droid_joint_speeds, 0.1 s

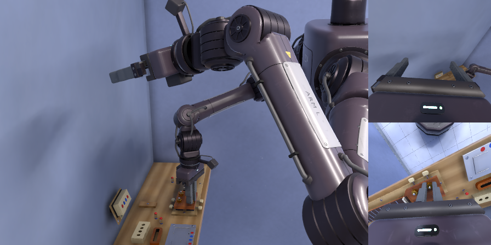R joints 41 49 -61 85 -75 -28 134, 450 -279 897, 0 0 -100, 35 94 0, 14. L joints 23 67 21 139 -67 -4 -69, 473 194 1428, 80 -53 -29, -54 -84 5, 110. Torso joints 899. Base. Camera 260 1003 1592, 15 -94 -31, -99 -15 -3

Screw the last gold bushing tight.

[-0.02, 0.03, 0.04, 0.05, -0.01, 0.00, 0.18, 0.78, 0.00, 0.00, 0.00, 0.00, 0.00, 0.00, 0.01, 0.00, 0.000, 0.000, 0.000, 0.00]
